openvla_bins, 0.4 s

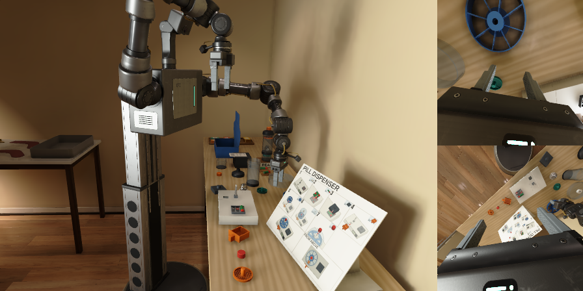R 9 -219 1025, -2 96 26, 39 -24 89, 110. L 299 181 1392, -3 97 26, -55 20 -81, 59. Base. Camera 630, 2 -96 -26

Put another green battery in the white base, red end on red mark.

128 128 128 128 128 128 255 154 100 205 127 170 139 144 128 128 128
